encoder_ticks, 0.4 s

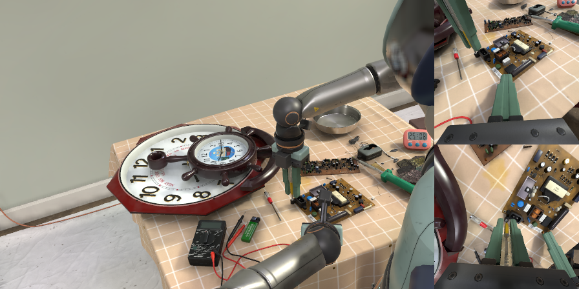R joints 90 74 -102 109 -94 79 141, 389 -366 565, 0 0 -100, -96 28 0, 12. L joints 73 -14 -113 87 18 -32 -110, 299 -301 537, 21 -80 -56, -97 -25 0, 0. Torso joints 27. Camera 115 408 1247, 44 -72 -53, -89 -44 -14
3072,2891,888,3286,979,2945,3654,12,2875,1886,760,3041,2256,1678,797,0,27

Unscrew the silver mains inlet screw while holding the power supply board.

3057,2885,899,3272,983,2942,3328,0,2876,1882,752,3032,2269,1681,794,0,26
